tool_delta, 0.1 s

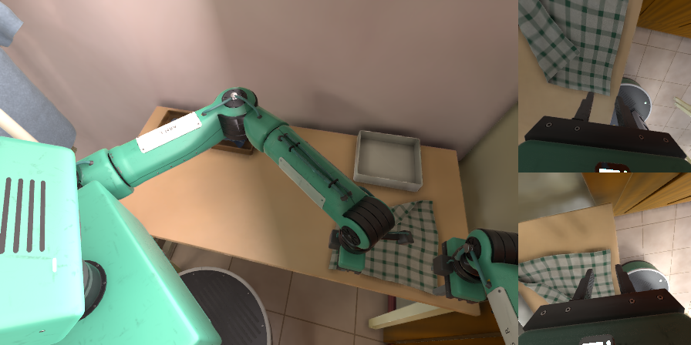R 366 679 136, 1 100 0, -25 1 -97, 41. L 162 678 192, -1 100 -1, -25 -1 -97, 41. Base. Camera 751, -5 84 54, 100 6 0

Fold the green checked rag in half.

R500500500500500500500 L504508501500500501500 B500500500
